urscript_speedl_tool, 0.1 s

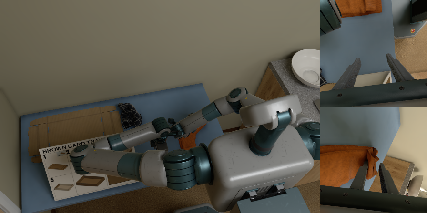R 279 1514 973, 53 57 62, 37 -82 44, 31. L 46 1422 705, 0 100 0, 24 0 -97, 74. Base. Camera 1550, 3 82 57, 100 -4 0

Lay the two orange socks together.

speedl(in_tool([-0.001, -0.008, -0.029, 0.00, 0.00, 0.00]), a=5) # right
rq_move(193) # right
speedl(in_tool([0.000, 0.000, 0.000, 0.00, 0.00, 0.00]), a=5) # left
rq_move(108) # left
set_base([0.000, 0.000, 0.00])
